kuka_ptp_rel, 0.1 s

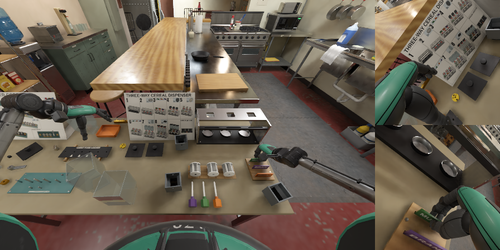R joints 7 67 -38 95 37 -31 38, 432 -388 840, -1 0 -100, 100 0 -1, 0, tips 15 39 124, 24 54 125, 6 53 125, -10 40 60, -21 40 55. L joints 6 50 12 106 65 -79 -19, 454 385 1065, 1 1 -100, -90 43 0, 96, tips 15 12 123, 21 -106 124, 4 -106 125, -13 -107 122, -28 -104 102. Torso joints 397. Base. Head 0 45. Camera 87 0 1458, 70 0 -71, 0 -100 0

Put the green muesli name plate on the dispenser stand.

R: PTP_REL {A1 -0.16, A2 1.58, A3 0.57, A4 1.80, A5 0.80, A6 -0.78, A7 0.53}
R: GRIP(0.1)
R: SET_ring({ring_x 0.2, ring_y 0.4, ring_z -1.0})
R: SET_little({little_x -0.2, little_y 0.6, little_z -1.2})
